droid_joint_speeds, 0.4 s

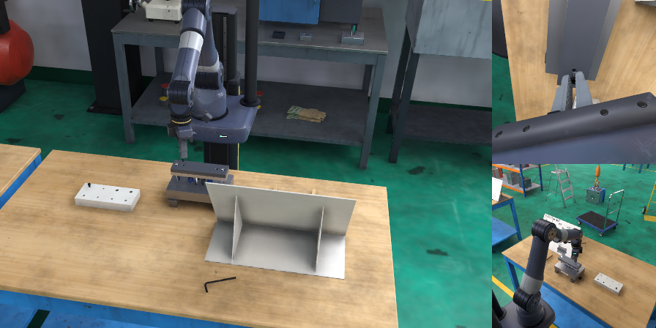R joints -3 33 84 0 63 -115, 521 27 996, 0 0 -100, 88 48 0, 8. Torso joints 523. Base. Camera 1956 489 1969, -82 -14 -56, -18 98 2

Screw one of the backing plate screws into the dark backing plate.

[0.00, 0.03, 0.02, 0.00, -0.06, 0.00, 1.00, 0.000, 0.000, 0.000, 0.000]
